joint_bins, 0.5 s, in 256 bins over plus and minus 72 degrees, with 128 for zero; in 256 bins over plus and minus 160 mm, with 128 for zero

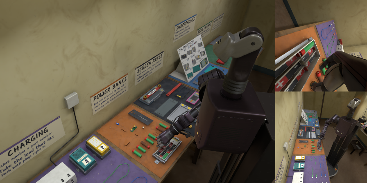R joints -39 46 -19 108 -8 -10 -9, 242 -240 873, 44 -26 -86, 51 86 0, 24, tips 12 14 104, 13 64 105, 6 36 62, -9 34 55, -18 33 50. Torso joints 882. Base. Camera 275 568 1885, 10 -78 -62, -99 -15 2

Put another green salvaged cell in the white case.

138 131 130 107 128 146 128 77 128 128 128 128 128 128 128 128 128 128 128 128 128 128 128 128 128 128 128
